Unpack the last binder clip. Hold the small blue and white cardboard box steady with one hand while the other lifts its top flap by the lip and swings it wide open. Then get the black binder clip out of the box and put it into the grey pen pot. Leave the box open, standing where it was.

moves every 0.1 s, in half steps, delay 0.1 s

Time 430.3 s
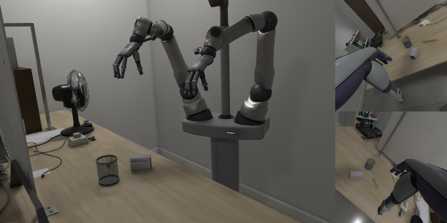C514 R455531586500600499433499426106t516488636i528615637m506616638r482616634 L528550552500600500568500573105t517512636i528385637m506384638r482384634

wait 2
Rr501490502
Rr504459498
Rr506431479
Rr505430459
Rr503456463
Rr501481472
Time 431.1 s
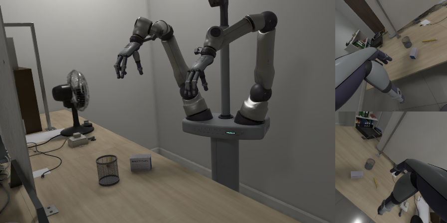C514 R455531586500600499433499426106t516488636i528615637m506616638r489542609 L528550552500600500568500573105t517512636i528385637m505384638r482384634

Rr500494486
Rr500497492
Lm500501500
Lm500519500r501510502
Lm500542495r504541499
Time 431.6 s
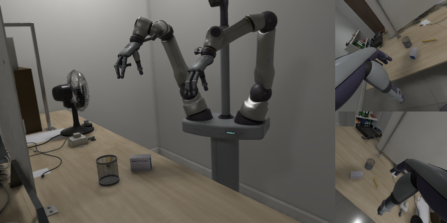C514 R455531586500600499433499426106t516488636i528615637m506616638r489531588 L528550552500600500568500573105t517512636i528385637m506385638r482384634

Lm500565476r506570479
Li500501500m500561461r506570459
Lr503544462
Lr501517477
Lr500505490
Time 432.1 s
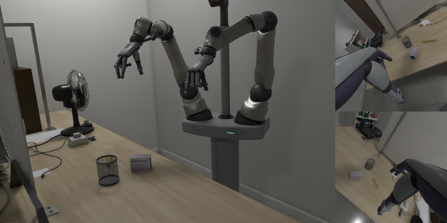C514 R455531586500600499433499426106t516488636i528615637m506616638r489531588 L528550552500600500568500573071t517512636i528386637m505463600r489466597

Lm500501498r500504491
R501502498
R501508491497498498500
R502520480494496495500 Lr500500499
R505534466490496493500
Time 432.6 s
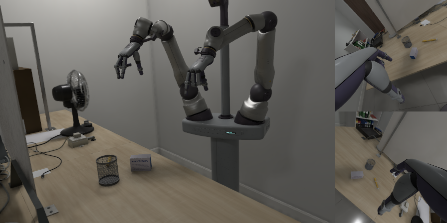C514 R455532585501600498434499425106t516488636i528615637m505616638r489531588 L528550552500600500568500573071t517512636i528386637m506464599r489470588

R509546457485496489500
R511556451482494484500
R512562447479494482500
R513566445475496480500
R515568449470498476500
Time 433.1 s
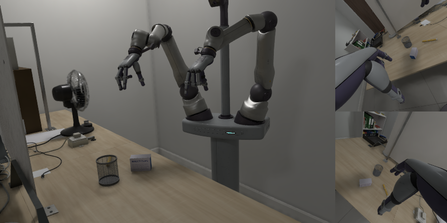C514 R458546571514598483437496422106t516488636i528615637m506616638r489531588 L528550553500600500568500573071t517512636i528386637m505464599r489469588

R510566455469500475500
R507560463470504473500
R504554471470506473500
R500548480469508475500
R495540486472510477500
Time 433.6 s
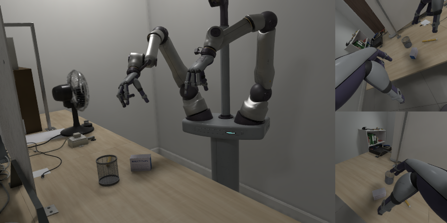C514 R462562559535583457434490426106t516488636i528615637m505616638r489531588 L528550552500600500568500573071t517512636i528386637m506464599r489469588

R493532493475510480500
R491522499479510485500
R492518501482510487500
R493512503489506492500
R496506502494504495500
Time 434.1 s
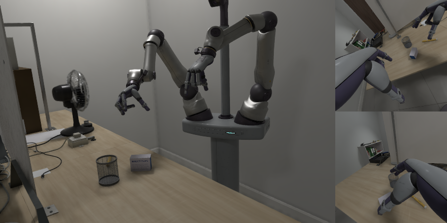C514 R460569558543566439426487434106t516488636i528615637m505616638r489531588 L528550552500600500568500573071t517512636i528386637m506464599r489469588

hold
R501500498500500500500
hold
R500500500
R500506497500502497500t500503501i500497501m500497500 L497506498503502500500
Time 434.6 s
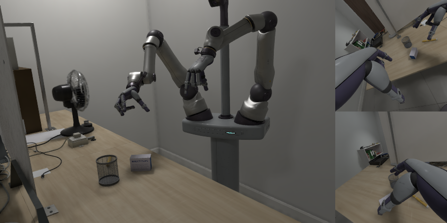C514 R460569557543565437425486435106t516488636i528615637m506616638r489531588 L528550552500600500568500573071t517512636i528386637m505464599r489469588

R502522487495508489500t500504501i500498500m500498500 L487528491515506503500
R505542476491516481500t500515504i500493502m500492501r500499496 L476554482526510509500
R506552472491522479500t500502501i500498500m500499500r500499500 L471570479531512512500
R506554472491524479500t500511502i500495501m500494500r500499498 L466578478531512515500
R507556473490526480500t500495499i500502500m500501500r500500502 L463586476529512521500
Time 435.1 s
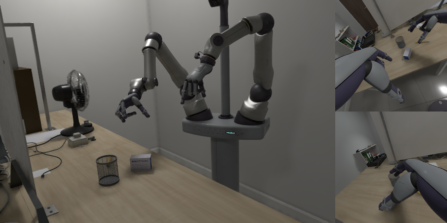C514 R461577552542555428416494446098t517496638i528610639m506611638r489530587 L522562550494598519574491567071t517512636i528386637m505464599r489469588

R509558474489528485500i500501500r500501501 L460594476527508524500
R509558477490530490500i500502499 L459598478524504525500
R509560477492530494500 L457602481521502525500
R509558477491532499500m500500499 L456602483518498526500
R508554479492532504500 L456600485517496525500
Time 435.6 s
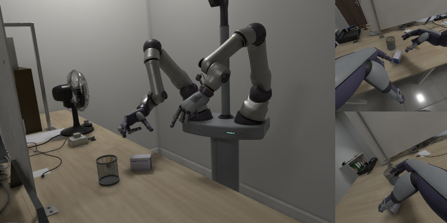C514 R462593545526543414404500471102t516493637i528610638m505611638r489531588 L510588545475588541579493561071t517512636i528386637m505464599r489469588

R509550484493530510500 L458600487517494525500
R509548487493530512500 L459596488514492525500
R508544489494528515500 L467576491511492523500
R508538489495526514500 L475556494507492517500
R505520494497516508500 L487528498
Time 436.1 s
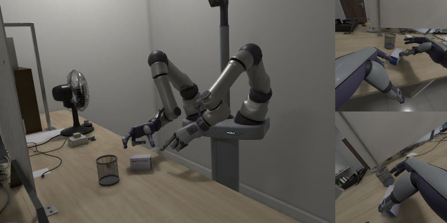C514 R463605541497538408401488498102t516492637i528611638m506611637r489531588 L500612542456575549575501566071t517512636i528386637m505464599r489469588

L494508501502500504500
L499498502
R500502500
hold
hold
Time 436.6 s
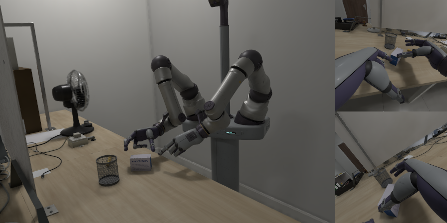C514 R463607540492537408401486503102t516492637i528611638m505611637r489531588 L498614541454574550575502567071t517512636i528386637m506464599r489469588

R501512496
R501530488
R501546486 L493506503
R502552484500498500500 L485512507
R501548486 L480518508
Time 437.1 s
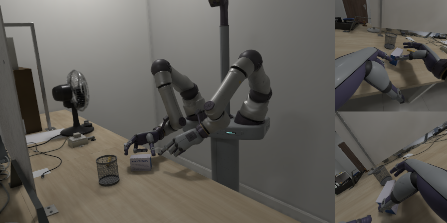C514 R463614538492537407401486503102t516492637i528611638m505611637r489531588 L498615542454574550575502567071t517512636i528386637m506464599r489469588

R499540487i500499500m500499500 L477520508
R499526492t500504500i499494500m500494500 L478516506500498500500
R500510497 L482510504
Ri500495500m500494500 L486506502
Rt500503499i500495500m500494500 L489504502
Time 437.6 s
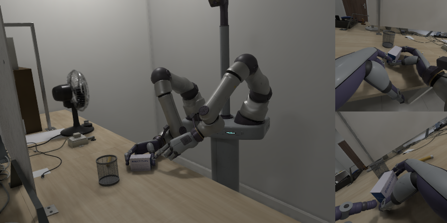C514 R464621536493537407401486502093t517496637i527605638m505606637r489531588 L492619544454574549574502567071t517512636i528386637m506464599r489469588

Rt500503499i500495500m500494500 L492502501
Rt500504500i500495500m500495500 L493500500
Rt500501500i500499500m500495500 L491500499
Ri500501500m500495500 L491500499
Rm500495500 L493500500
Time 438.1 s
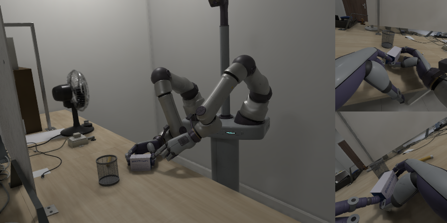C514 R464621536493537407401486502085t517498637i527601638m506598638r489531588 L490619544453574549574502567071t517512636i528386637m505464599r489469588

Rt500503500i500498500m500499500 Li500499500
Rt500508501i500495501m500497500r500499498
Rt500511501i499493501m500495500r500498495 Li500497499
hold
Rr500499495 L499496502i500497499
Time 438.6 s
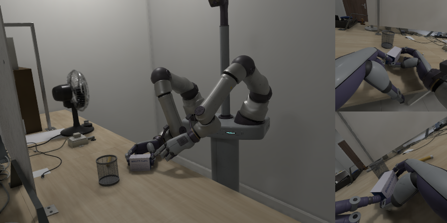C514 R463621536493537407401486502082t516501637i527601638m506598638r489530585 L489619543453574549574502567070t517512636i528387638m506464599r489469588

Rr500499495 L499490502i500497499
Rr500499495 L500486500i500497499
Rr500499495 L500484500i500496498
Rr500499495 L497484500i500497499
Rr500499495 L495484496i500498499
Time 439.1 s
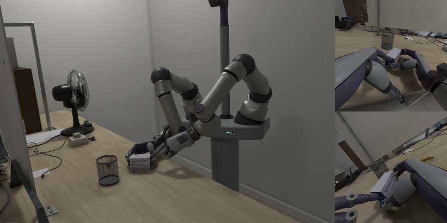C514 R463621536493537407401487502082t517501637i527601638m506597638r489528578 L489616544453574549574502567071t517512636i528387637m505464599r489469588

Rr500500495 L492482494i500501500
L488480493i500503501
Rr500500496 L485480487i500501501
L486480478i500499500
L492486470i500498500
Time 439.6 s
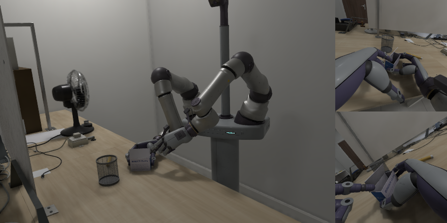C514 R464621536493537407401486502082t517501637i527600638m505597638r489528571 L486611541453573549574502567070t517512636i528387638m506464599r489469588

L497496463
L500504463
L501510468
L500510480
L499506492
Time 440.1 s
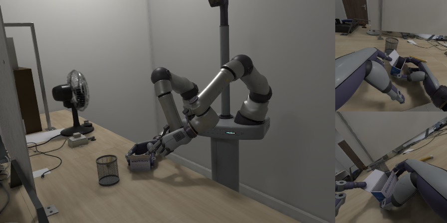C514 R464621536493537407401486502082t517501637i527600638m506597638r489527570 L486611532453573549574502567071t517512636i528386637m506464599r489469588

hold
hold
L504496498500502500500
L517476487499506502500
R501498498502500501500 L534456473496510505500
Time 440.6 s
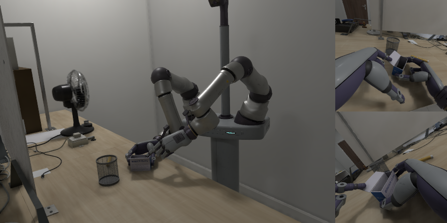C514 R464621536493537407401487502082t517501637i527600638m506597638r489527570 L486611531454573550575502566071t517512636i528386637m506464599r489469588

R502486497513500509500 L557450460498512506500
R505472496525498516500 L574454452499512504500
R505466496531498518500 L586462449500508503500
R505466496531498518500 L592470451
R506468495531496518500 L595478451501500498500
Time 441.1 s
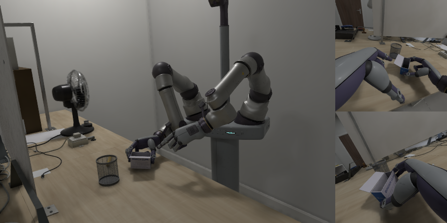C514 R464617535489553416403475498082t516501637i527600638m505597638r489527570 L504599520455572553580506560071t517512636i528386637m505464599r489469588

R507470493531496518500 L594482452502500497500
R507474490533496516500 L594488452502498497500
R511476488533494516500 L596490453501496498500
R513480489534492515500 L596492453501494498500
R515484489534490515500 L599494453502494497500
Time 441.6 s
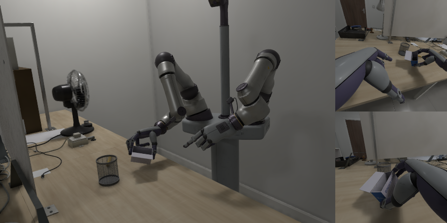C514 R466610534482573434409463484082t516501637i527600638m505597638r489527570 L530595506455572552579504562071t517512636i528386637m506464599r489469588

R514488488534490515500 L595496455501494496500
R515492486534490515500 L593498457500492497500
R517494487532488514500 L575498465500494497500
R517496487531486512500 L556500474500496497500
R517498487532486511500 L529500487
